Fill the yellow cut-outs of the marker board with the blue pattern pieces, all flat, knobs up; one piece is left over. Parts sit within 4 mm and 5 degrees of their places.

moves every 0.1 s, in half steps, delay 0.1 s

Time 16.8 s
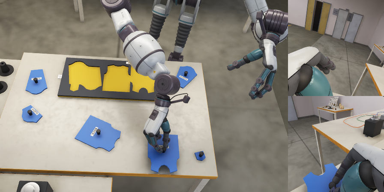C554 R534752379534584458423499437001t521542653i524573655m509554580e472690517 L601690414433567467463509593119t521513652i530370654m506370654e669731536

R470490605e396520552
R471498609e402522556
R471498609e414528562
R472502611e423534569
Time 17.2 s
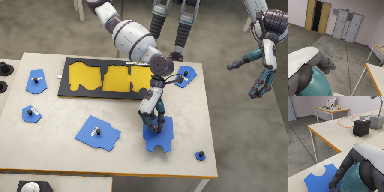C554 R528749401534584458422499437001t521542653i524573655m509555579e452695529 L601690414433567467463509593119t521513652i530370654m506370654e670731536

R471502609e428528569
R469502610e430518566
R469502610e432514565
R472502611e435510566
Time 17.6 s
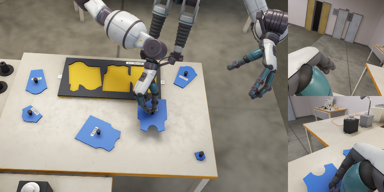C554 R522750424534584458422500437001t521542653i524573655m509555579e437700543 L601690414433567467463509593119t521513652i530370654m506370654e669731536

R471502609502500499500e439508566
R469502610e443506569
R469502610e446506572
R471504609e449504573
